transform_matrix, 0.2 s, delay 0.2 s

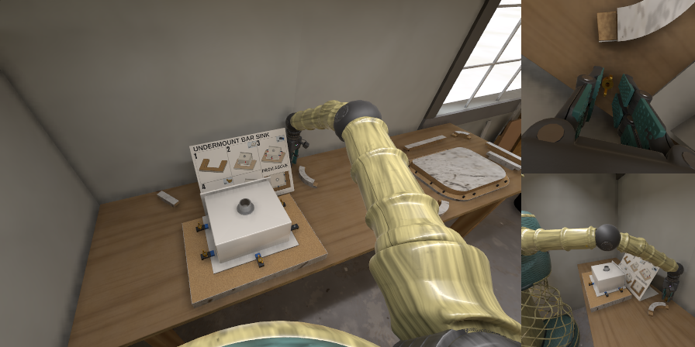R 970 -484 872, 0 1 -100, -43 90 1, 25. Base. Head -19 41. Camera 131 -29 1608, 71 -24 -66, -32 -95 0
matrix: -0.902 -0.431 -0.004 0.970 -0.432 0.902 0.007 -0.484 0.001 0.008 -1.000 0.872; gripper: 0.025
base: 0.000 0.000 0.000
head: -0.329 0.720

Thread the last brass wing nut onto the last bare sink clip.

matrix: -0.906 -0.423 0.001 0.970 -0.423 0.906 0.007 -0.484 -0.004 0.005 -1.000 0.868
